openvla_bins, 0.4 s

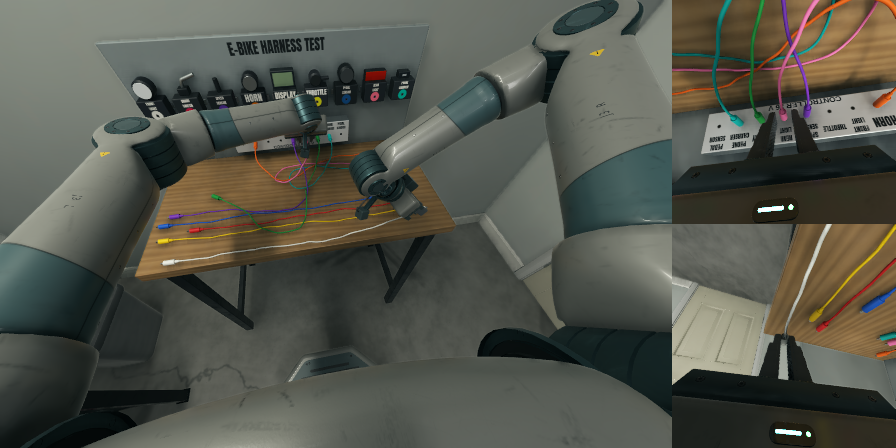R 236 -45 632, 65 21 73, -38 -75 55, 12. L -111 -309 807, -13 -14 98, -98 15 -11, 28. Base. Camera 556, 0 -59 -81

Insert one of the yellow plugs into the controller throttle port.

88 77 129 129 102 95 0 92 149 85 128 106 98 56 128 128 128
